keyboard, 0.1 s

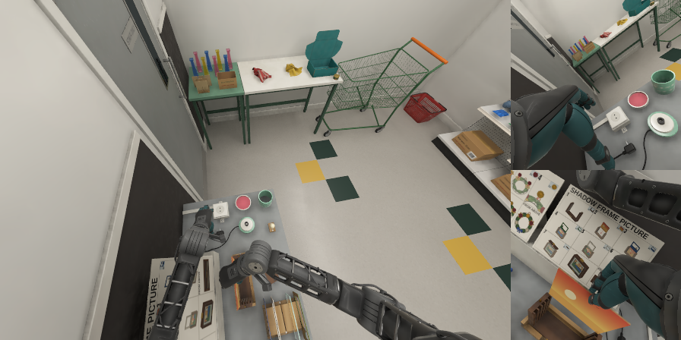R -84 776 -37, 0 99 -12, -94 -5 -33, 0, tips 15 39 125, 22 54 126, 4 52 125, -12 49 122. L -193 764 178, 0 100 0, 19 0 -98, 96, tips 15 12 123, 21 -106 124, 4 -106 125, -13 -107 122. Base. Camera 1066, 0 86 51, 100 0 0

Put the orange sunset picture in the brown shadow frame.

R> f2
